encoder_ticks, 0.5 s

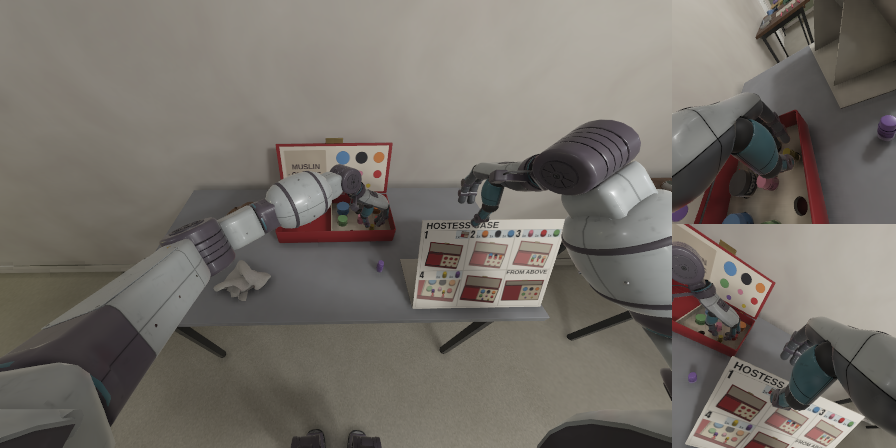R joints 28 53 -3 134 45 -97 38, 541 -346 334, 3 0 -100, 100 -6 3, 59, tips 21 18 153, 30 98 155, 5 98 155. L joints 68 15 -71 72 74 -55 -27, 726 -147 76, 0 -1 -100, -27 96 -1, 22, tips 21 -37 153, 30 -79 155, 6 -79 155. Torso joints 554. Base. Head 0 48. Camera 127 0 732, 67 0 -74, 0 -100 0
2364,2652,2017,3571,2562,941,2480,59,21,18,153,30,98,155,5,98,155,2821,2219,1243,2872,2885,1425,1740,22,21,-37,153,30,-79,155,6,-79,155,554,0,0,2048,2048,2593

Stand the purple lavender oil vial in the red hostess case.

2364,2652,2016,3571,2562,941,2480,60,21,18,153,30,98,155,5,98,155,2838,2226,1253,2898,2886,1398,1763,23,22,-37,153,30,-80,155,6,-79,155,554,0,0,2048,2049,2593
